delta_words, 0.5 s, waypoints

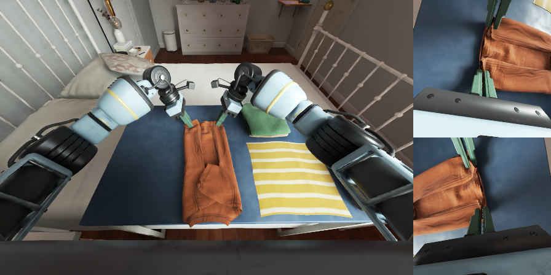R 48 414 412, -43 89 -16, -6 15 99, 6. L -70 414 403, 44 89 -11, 6 -15 -99, 4. Base. Head 0 52. Camera 1231, 0 78 62, 100 0 0

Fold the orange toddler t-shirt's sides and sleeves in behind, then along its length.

R right 2 up 13 near 1 tipaway 2 tipright 1 close 1 L left 2 up 15 near 1 tipaway 1 ccw 1 tipleft 1 open 1 B500500500
